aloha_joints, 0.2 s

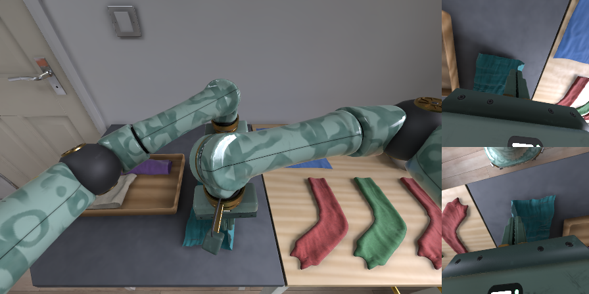R joints 103 14 -95 117 123 -108 137, 372 -15 108, 2 -6 -100, -2 100 -6, 2. L joints 86 2 -67 69 104 -117 -81, 584 -26 110, 10 -11 -99, -1 -99 10, 2. Torso joints 240. Base. Head 0 42. Camera 193 0 501, 74 0 -67, 0 -100 0
[1.499, 0.042, -1.175, 1.200, 1.808, -2.047, -1.413, 0.02, 1.803, 0.242, -1.661, 2.044, 2.144, -1.878, 2.384, 0.01, 0.240, 0.000, 0.000, 0.000, -0.002, 0.733]

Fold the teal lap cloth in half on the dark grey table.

[1.503, -0.011, -1.175, 1.156, 1.768, -2.014, -1.424, 0.00, 1.809, 0.306, -1.670, 2.092, 2.144, -1.880, 2.369, 0.00, 0.240, 0.000, 0.000, 0.000, -0.002, 0.734]
